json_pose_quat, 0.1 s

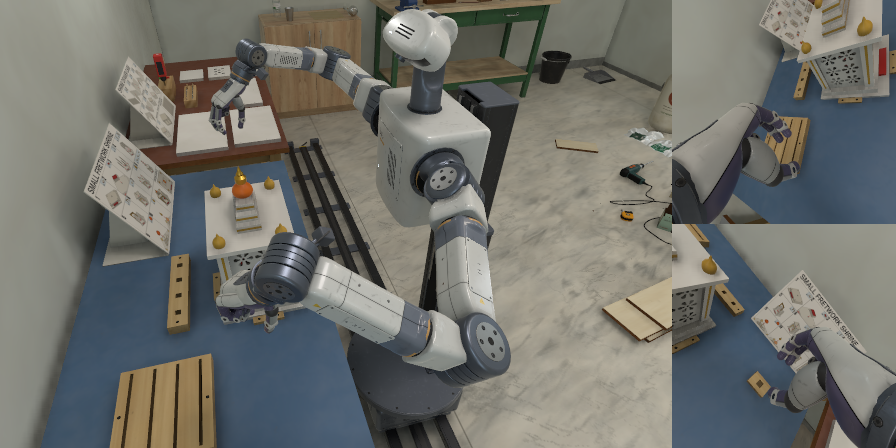R 501 -380 308, 0 0 -100, 94 34 0, 42, tips 15 18 124, 24 75 125, 6 75 125, -10 41 66, -21 39 59. L 501 380 308, 0 0 -100, -64 77 0, 37, tips 15 -21 125, 24 -73 126, 6 -73 126, -10 -40 66, -21 -40 59. Base. Camera 477 873 895, -18 -76 -63, -97 24 -1
{"right": {"position": [0.501, -0.380, 0.308], "rotation": [0.002, -0.573, -0.819, 0.000], "gripper": 0.042, "thumb": [0.015, 0.018, 0.124], "index": [0.024, 0.075, 0.125], "middle": [0.006, 0.075, 0.125], "ring": [-0.010, 0.041, 0.066], "little": [-0.021, 0.039, 0.059]}, "left": {"position": [0.501, 0.380, 0.308], "rotation": [0.001, 0.342, -0.940, 0.000], "gripper": 0.037, "thumb": [0.015, -0.021, 0.125], "index": [0.024, -0.073, 0.126], "middle": [0.006, -0.073, 0.126], "ring": [-0.010, -0.040, 0.066], "little": [-0.021, -0.040, 0.059]}, "base": [0.000, 0.000, 0.000]}

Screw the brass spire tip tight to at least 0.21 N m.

{"done": true}
